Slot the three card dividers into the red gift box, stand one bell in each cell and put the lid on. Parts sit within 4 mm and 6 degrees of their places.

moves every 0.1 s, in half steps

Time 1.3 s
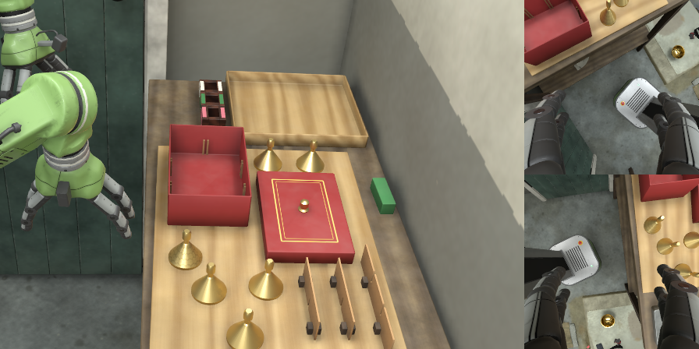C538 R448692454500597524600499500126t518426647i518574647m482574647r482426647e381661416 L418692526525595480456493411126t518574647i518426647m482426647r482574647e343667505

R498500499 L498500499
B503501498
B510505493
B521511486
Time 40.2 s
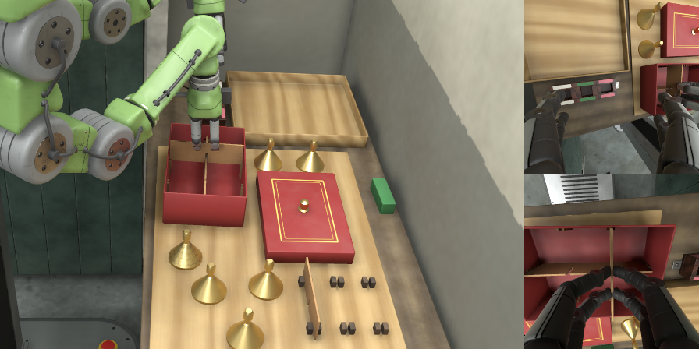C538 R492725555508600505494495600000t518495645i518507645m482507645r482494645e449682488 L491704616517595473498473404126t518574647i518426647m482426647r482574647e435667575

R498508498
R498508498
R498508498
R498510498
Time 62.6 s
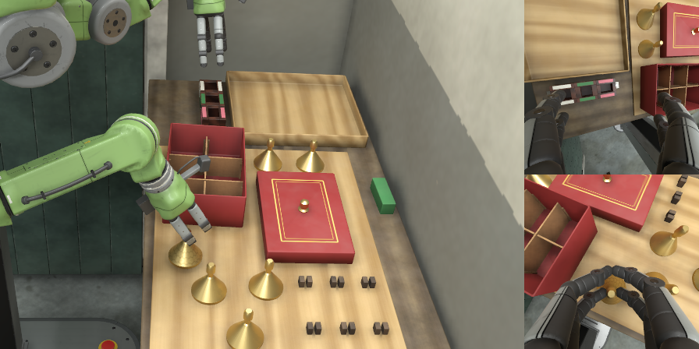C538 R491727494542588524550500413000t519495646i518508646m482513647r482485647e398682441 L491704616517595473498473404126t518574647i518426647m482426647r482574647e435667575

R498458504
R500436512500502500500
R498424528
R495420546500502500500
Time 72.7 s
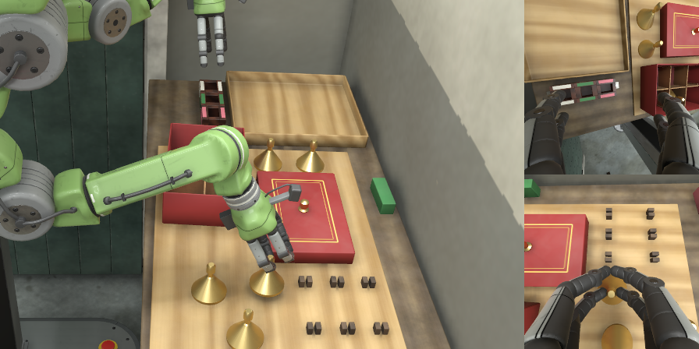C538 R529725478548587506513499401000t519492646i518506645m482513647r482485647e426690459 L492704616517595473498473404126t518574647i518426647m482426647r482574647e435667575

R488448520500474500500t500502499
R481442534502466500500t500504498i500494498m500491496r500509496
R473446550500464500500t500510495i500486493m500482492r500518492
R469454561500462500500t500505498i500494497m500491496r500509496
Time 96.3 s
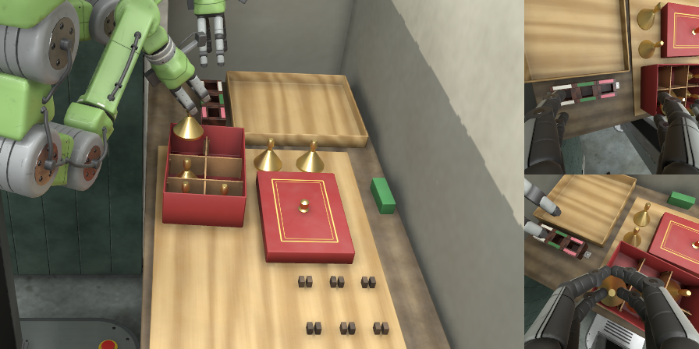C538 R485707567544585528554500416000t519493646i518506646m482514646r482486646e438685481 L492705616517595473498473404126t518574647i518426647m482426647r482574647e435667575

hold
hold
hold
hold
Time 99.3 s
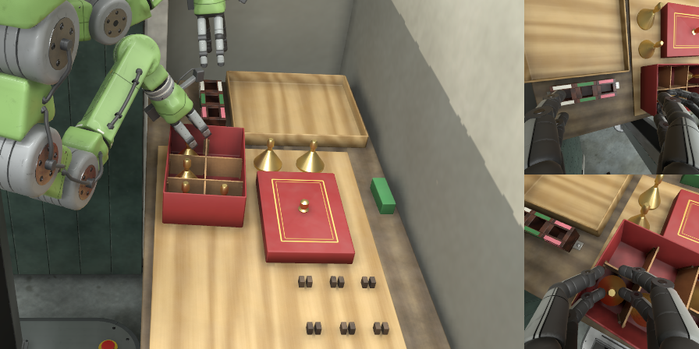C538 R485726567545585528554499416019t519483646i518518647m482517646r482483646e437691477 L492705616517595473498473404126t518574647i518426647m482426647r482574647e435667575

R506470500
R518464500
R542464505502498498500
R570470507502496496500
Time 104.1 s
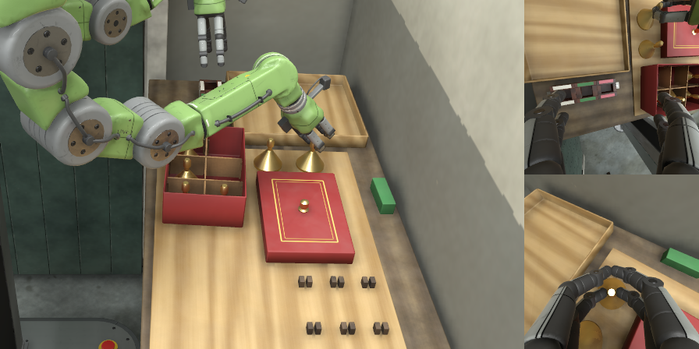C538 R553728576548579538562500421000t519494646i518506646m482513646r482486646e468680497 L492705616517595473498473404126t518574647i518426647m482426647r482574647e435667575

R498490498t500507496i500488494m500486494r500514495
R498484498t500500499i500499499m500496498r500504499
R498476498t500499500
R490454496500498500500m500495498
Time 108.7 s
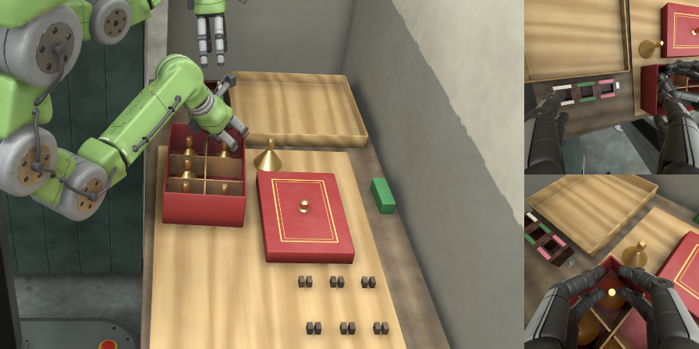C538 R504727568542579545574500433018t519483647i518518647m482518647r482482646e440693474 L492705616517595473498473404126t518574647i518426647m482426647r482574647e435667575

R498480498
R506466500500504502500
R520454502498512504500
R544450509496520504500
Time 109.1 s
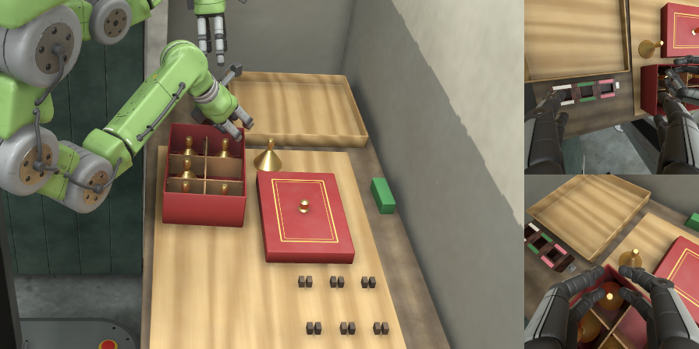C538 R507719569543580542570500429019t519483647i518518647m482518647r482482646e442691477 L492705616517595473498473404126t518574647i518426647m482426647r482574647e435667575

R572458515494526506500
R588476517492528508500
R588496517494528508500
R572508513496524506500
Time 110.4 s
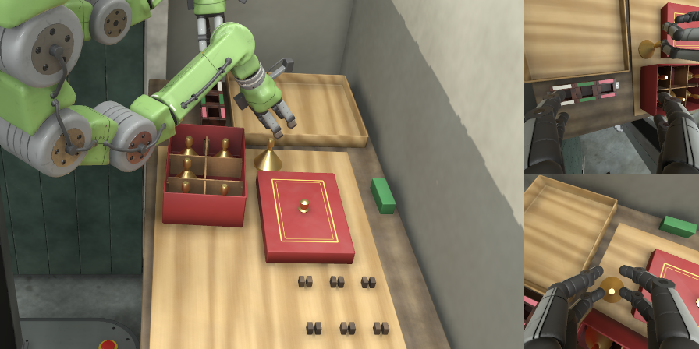C538 R530721573546585526550500414023t519480647i518519647m482519647r482481646e457683495 L492705616517595473498473404126t518574647i518426647m482426647r482574647e435667575

R498546498
R498532498500500500500
hold
hold
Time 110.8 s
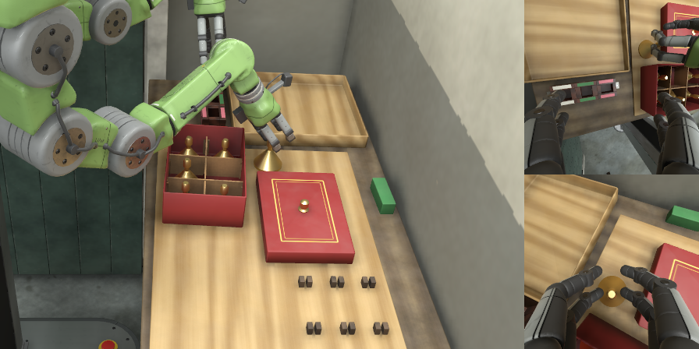C538 R530728573546585526550500413025t519480647i518521647m482520647r482480646e456684494 L492705616517595473498473404126t518574647i518426647m482426647r482574647e435667575

R498500498
hold
R498498498t500505500i500495500m500495500r500505500
R496498498
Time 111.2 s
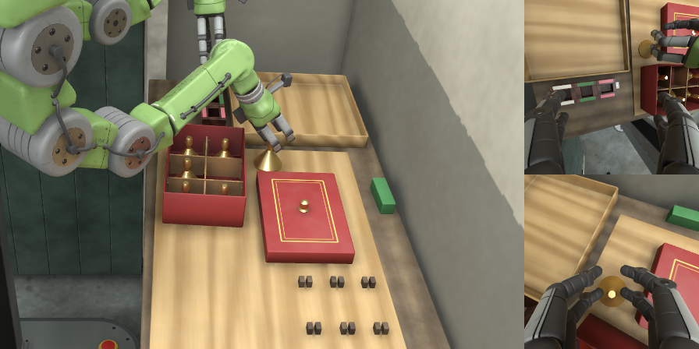C538 R530728573546585526550500413023t519480647i518520647m482520647r482480646e456684494 L492705616517595473498473404126t518574647i518426647m482426647r482574647e435667575

R496498498t500505500i500495500m500495500
Rt500505500i500495500m500495500r500505500
Rt500505500i500495500m500495500r500505500
Rt500505500i500495500m500495500r500505500
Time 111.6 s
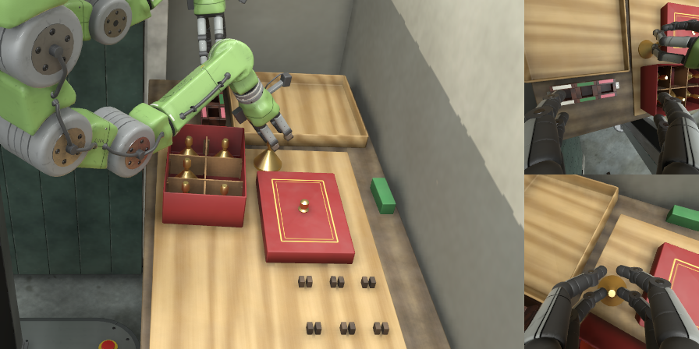C538 R529728573546585526550500413010t519487647i518514647m482515647r482485647e456685494 L492705616517595473498473404126t518574647i518426647m482426647r482574647e435667575

Rt500505500i500495500m500500499r500500499
Rt500505500i500495500m500500499r500500499
Rt500505500i500495500
Rt500504500i500494500
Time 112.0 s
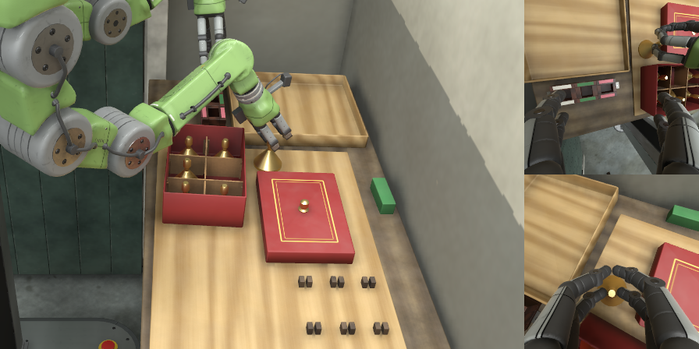C538 R529728573546585526550500413000t519493647i518508647m482515647r482485647e456685494 L492705616517595473498473404126t518574647i518426647m482426647r482574647e435667575

Rt500503498i500495497m500494498r500506498
Rt500508495i500488493m500486494r500514494
R498496498t500502498i500496497m500494498r500505498
R498494498r500504499
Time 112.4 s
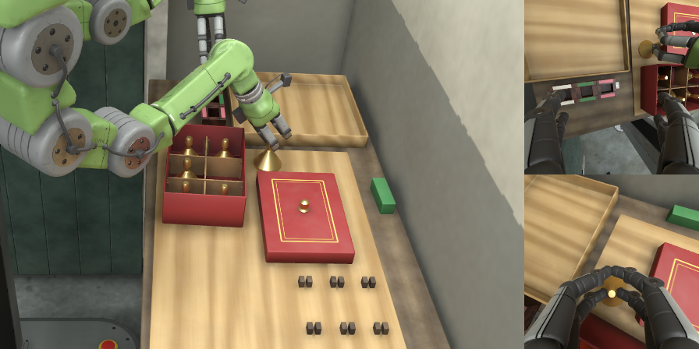C538 R529728573546585526550500413000t519495646i518506646m482514646r482486646e456685494 L492705616517595473498473404126t518574647i518426647m482426647r482574647e435667575

R498488498i500497499
R498484498
R498470498500498500500
R498448498500492500500
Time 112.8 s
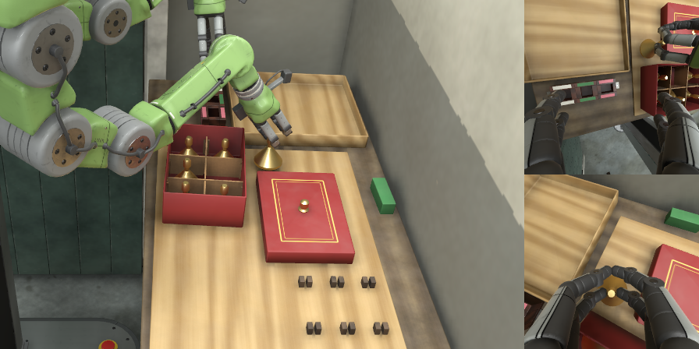C538 R529725573545585527551500414000t519494646i518507646m482514646r482485646e456684494 L492705616517595473498473404126t518574647i518426647m482426647r482574647e435667575

R494426492500482500500
R486412484500474500500
R474416472500470500500
R463428459500470500500
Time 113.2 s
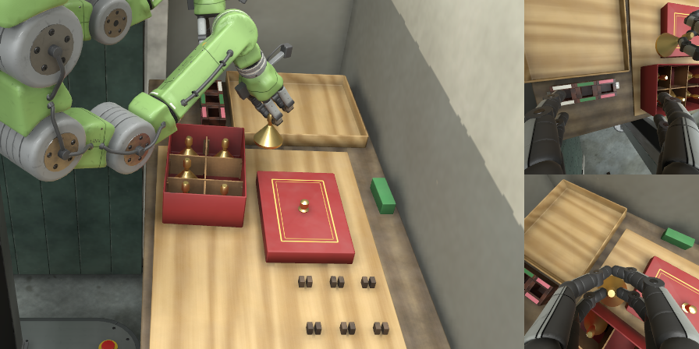C538 R527709571541585534564500423000t519494646i518507646m482514646r482485646e456681492 L492705616517595473498473404126t518574647i518426647m482426647r482574647e435667575

R449450447500470500500
R437472437500468502500
R431492433500468502500
R431508433500468502500
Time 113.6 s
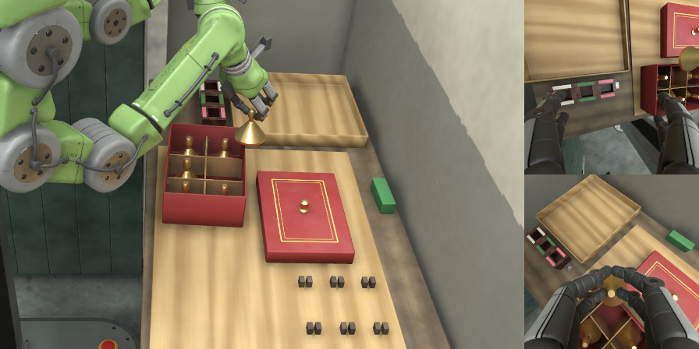C538 R514702559532584543580500440000t519494646i518507646m482514646r482485646e449683480 L492705616517595473498473404126t518574647i518426647m482426647r482574647e435667575

R439516439498472500500
R453516453498478500500
R471516469500486502500
R486516486
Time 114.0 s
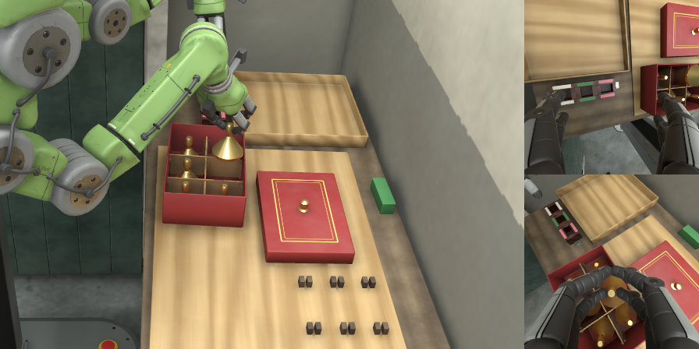C538 R504705549525584547589500454000t519494646i518507646m482514646r482485646e441686470 L491705616517595473498473404126t518574647i518426647m482426647r482574647e435667575

R496514496
hold
hold
hold
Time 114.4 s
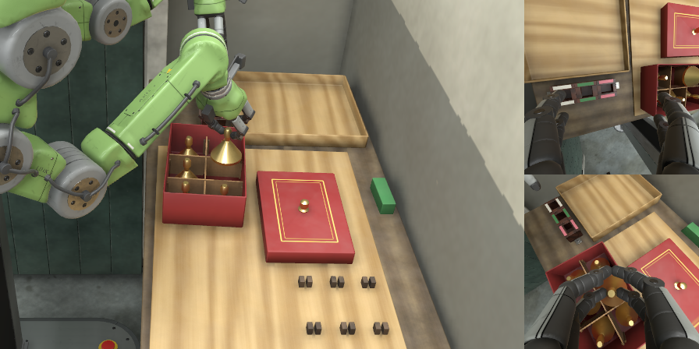C538 R504707549524585547589501454000t519494646i518507646m482514646r482485646e441687469 L492705616517595473498473404126t518574647i518426647m482426647r482574647e435667575

hold
hold
hold
hold
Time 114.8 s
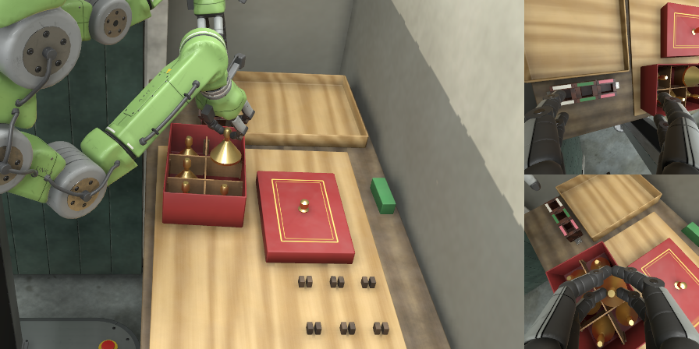C538 R504707549524585547589501454000t519494646i518507646m482514646r482485646e441687469 L492705616517595473498473404126t518574647i518426647m482426647r482574647e435667575

hold
R498510498e496496496 Le500502500
R498522498
R498540498
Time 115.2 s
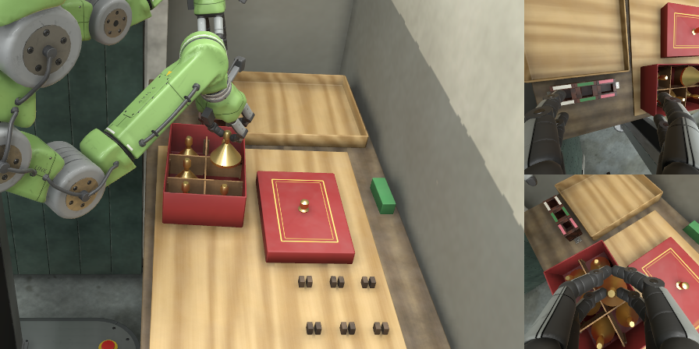C538 R504709549524585547589501454000t519494646i518507646m482514646r482485646e440686469 L492705616517595473498473404126t518574647i518426647m482426647r482574647e435667575

R498552498498500498500
R500558498
R500556498
R498548498502500500500
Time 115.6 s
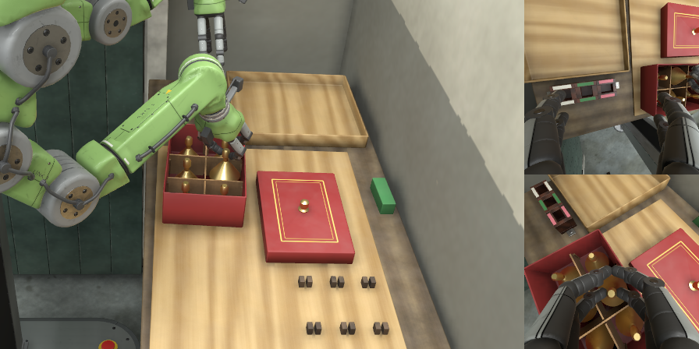C538 R504721549524585546589500454000t519494646i518507646m482514646r482485646e438690467 L492705616517595473498473404126t518574647i518426647m482426647r482574647e435667575

R496536498
R498524498
R498514498
R498506498
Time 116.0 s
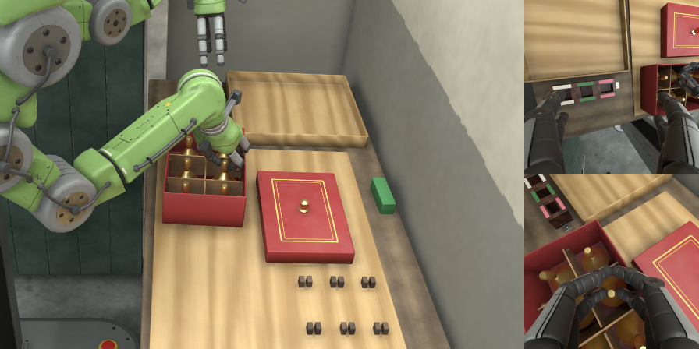C538 R504727549524585547589500454000t519494646i518507646m482514646r482485646e437691466 L492705616517595473498473404126t518574647i518426647m482426647r482574647e435667575

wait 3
Rt500499500i500500499m500497499r500503499
Rt500493500i500506500m500501500r500499500
Rt500489500i500510500m500503500r500497500
Ri500510501m500504500
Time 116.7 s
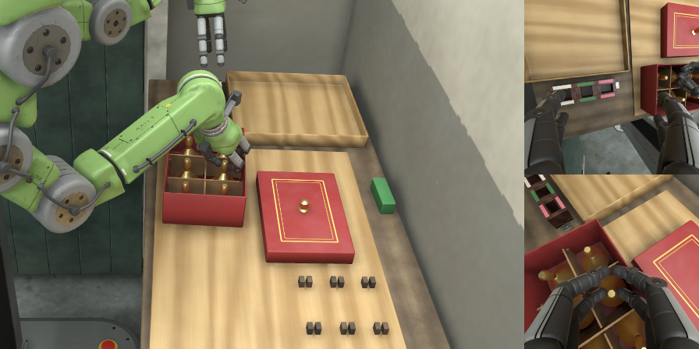C538 R504728549524585547589500454007t519488646i518511646m482515646r482484647e437691465 L492705616517595473498473404126t518574647i518426647m482426647r482574647e435667575

Rr500498500
R498496498
R498486498
R500474498
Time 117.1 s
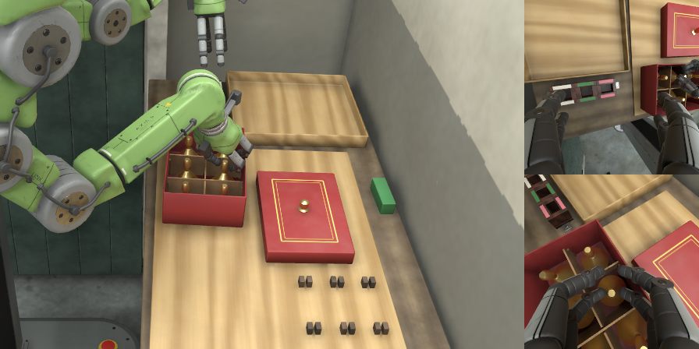C538 R504727549524585547589500454018t519483646i518517646m482518646r482483647e437691466 L492705616517595473498473404126t518574647i518426647m482426647r482574647e435667575

R506462494500504500500
R520456486498512500500
R546464475498518502500
R571480465498520502500
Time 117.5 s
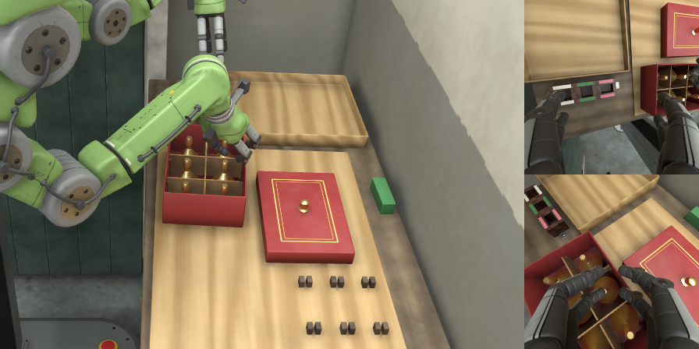C538 R509719547527585545585500448019t519483646i518518647m482518646r482482647e440689468 L492705616517595473498473404126t518574647i518426647m482426647r482574647e435667575

R587498457498524502500
R595510454496526502500
R597516452496526500500
R593518452498526500500
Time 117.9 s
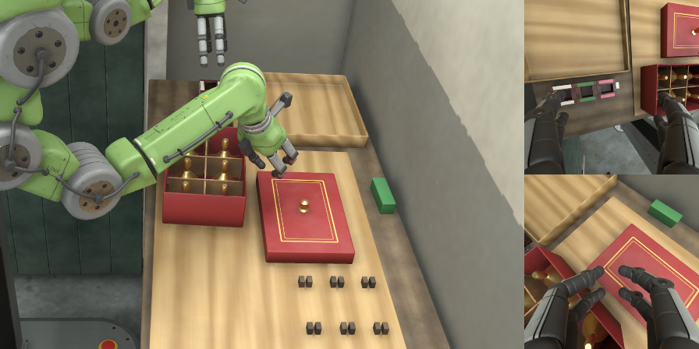C538 R529720537533587538575501434019t519483646i518518647m482518646r482482647e448688472 L492705616517595473498473404126t518574647i518426647m482426647r482574647e435667575

R585522455498526500500
R573520461498522500500
R552514471498516500500
R532508483498510500500
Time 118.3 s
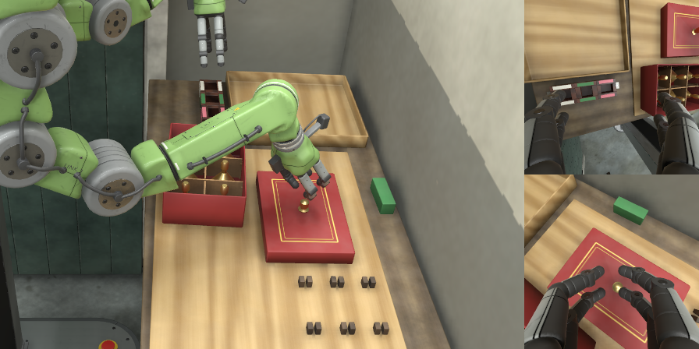C538 R545725529537588531564501423019t519483646i518518647m482518646r482482647e456687474 L492705616517595473498473404126t518574647i518426647m482426647r482574647e435667575

R514502492
R502500496500502498500
hold
hold
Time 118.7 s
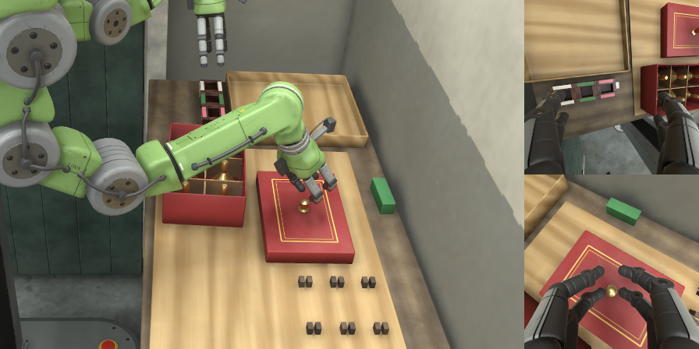C538 R547725529538587530562500421019t519483646i518518647m482518646r482482647e457687474 L492705616517595473498473404126t518574647i518426647m482426647r482574647e435667575

R496518498t500496500i500504500m500503500r500496500
R496536498t500495500i500505500m500505500r500495500
R496542498
R498534498
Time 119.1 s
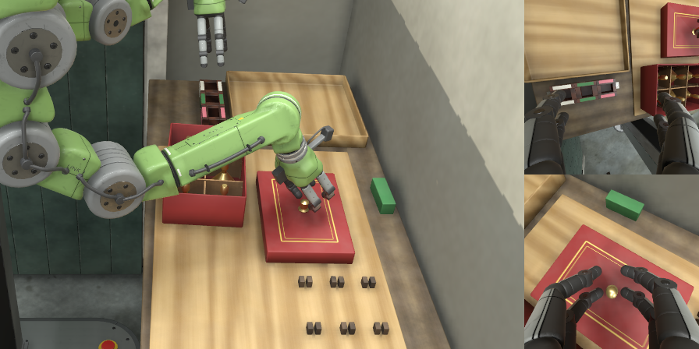C538 R547731528538588530562500421027t519478646i518522647m482522646r482479647e456689473 L492705616517595473498473404126t518574647i518426647m482426647r482574647e435667575

R498518498
R498506498
hold
hold
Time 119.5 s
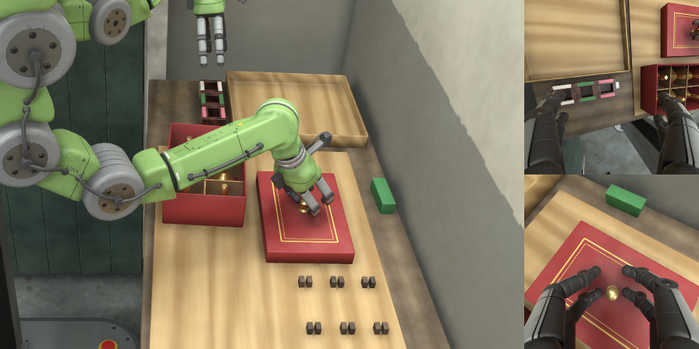C538 R547733529538587530562500421028t519478646i518522647m482523646r482478646e456689473 L491705616517595473498473404126t518574647i518426647m482426647r482574647e435667575

Rt500502500i500497500m500498500r500502500
Rt500504500i500495500m500496500r500504500
hold
Rt500504500i500495500m500496500r500504500
Rt500504500i500495500m500496500r500504500
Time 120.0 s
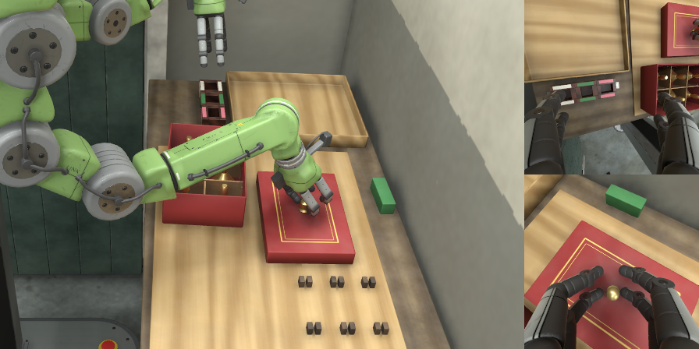C538 R547733529538587530562500421020t519482646i518518647m482520646r482480646e456689473 L492705616517595473498473404126t518574647i518426647m482426647r482574647e435667575

Ri500495500m500496500r500504500
Rt500504500i500495500m500496500r500504500
Rt500504500i500495500m500501500r500505500
Ri500495500m500501500
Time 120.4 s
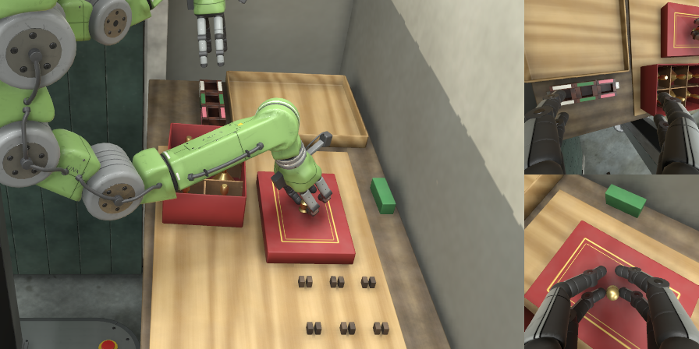C538 R547733528538587530562500421009t519487646i518512647m482518646r482483646e456689473 L492705616517595473498473404126t518574647i518426647m482426647r482574647e435667575

Rt500504500i500495500r500505500
Rt500504501i500495500r500505500
Ri500495500
Rt500504500i500496500m500500501r500505500
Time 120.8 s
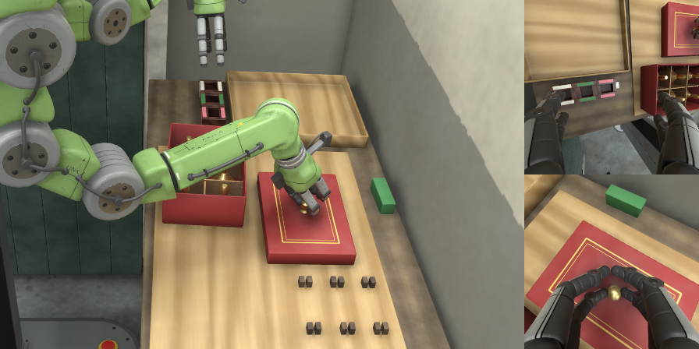C538 R547733529538587530562500421000t519491647i518507647m482520646r482487647e456689473 L491705616517595473498473404126t518574647i518426647m482426647r482574647e435667575

Rt500505500m500500501r500505500
Rm500499500r500505500
Rt500502499i500496498m500497499r500502499
Rt500503498i500492497m500493498r500505498
hold
R498502498t500505498i500492497m500492498r500506498
R498500498
R498496498
R498488498
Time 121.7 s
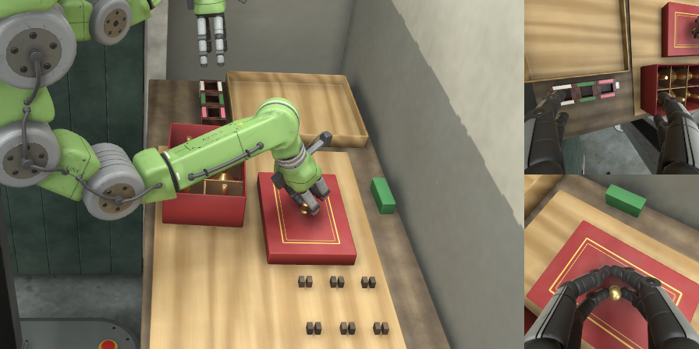C538 R547733528538588530562500421000t519493647i518505647m482520647r482490647e456689473 L492705616517595473498473404126t518574647i518426647m482426647r482574647e435667575

R498476498i500493497
R496452500t500504498
R490428502500502500500
R478410506500502502500i500494497
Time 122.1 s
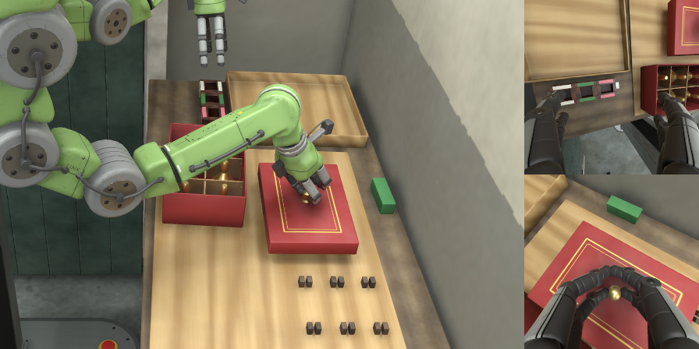C538 R546724529539587530561500421000t519493647i518505647m482519647r482489647e456687474 L492705616517595473498473404126t518574647i518426647m482426647r482574647e435667575

R462406511t500504498
R442416521502502502500
R424432527502502504500
R409454530502502504500t500503498
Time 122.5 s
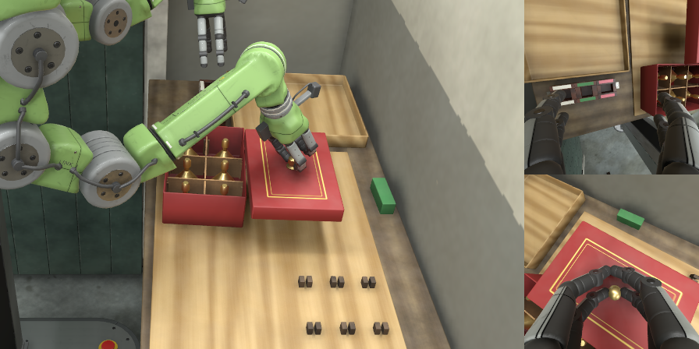C538 R535707533538588530560502420000t519493647i518505647m482519647r482489647e453684474 L492705616517595473498473404126t518574647i518426647m482426647r482574647e435667575

R401472534502502504500
R397490536i500495497
R397502536500502504500i500495498
R399510534502502504500
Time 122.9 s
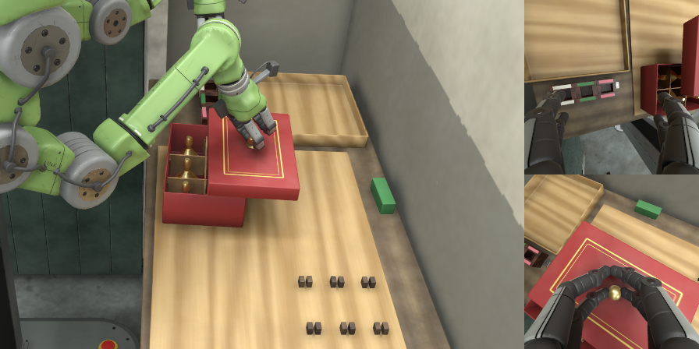C538 R514704540537588530559503419000t519492646i518505646m482519647r482489647e444684472 L492705616517595473498473404126t518574647i518426647m482426647r482574647e435667575

R405514532502502504500
R422514527i500495498
R442514519
R468514509502500502500
